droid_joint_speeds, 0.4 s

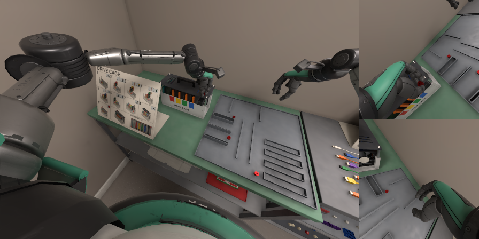R joints 52 38 -28 83 49 -79 3, 609 -274 236, 0 -1 -100, 96 27 -1, 28, tips 15 25 124, 24 68 125, 7 68 125, -10 40 66, -21 39 60. L joints 94 34 -99 91 67 -53 45, 568 47 208, 0 -1 -100, -92 39 0, 9, tips 15 -35 124, 24 -57 125, 6 -61 125, -10 -43 56, -22 -42 51. Torso joints 366. Base. Head 17 49. Camera 86 22 570, 61 19 -77, 28 -96 -1

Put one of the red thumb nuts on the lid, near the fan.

[0.00, 0.00, 0.00, 0.01, 0.00, 0.00, 0.00, 0.71, 0.000, 0.000, 0.000, 0.000, 0.000, 0.000, 0.000, 0.000, 0.000, 0.000, 0.000, 0.000, 0.000, 0.000, 0.000, 0.00, -0.14, 0.00, -0.19, -0.17, -0.23, 0.48, 1.00, 0.000, 0.000, 0.000, 0.000, 0.000, 0.000, 0.000, 0.000, 0.000, 0.000, 0.000, 0.000, 0.000, 0.000, 0.000, 0.000, 0.000, 0.000, 0.000, 0.00, 0.00]
